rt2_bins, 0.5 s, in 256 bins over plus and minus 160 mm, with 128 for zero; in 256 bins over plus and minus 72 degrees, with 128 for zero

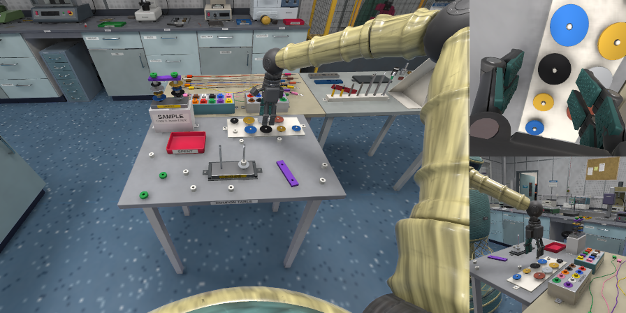R 846 -377 95, 0 2 -100, 97 -23 0, 67. Camera 130 -24 595, 70 -20 -68, -28 -96 0

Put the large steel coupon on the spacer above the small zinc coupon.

0 135 123 108 126 128 128 103
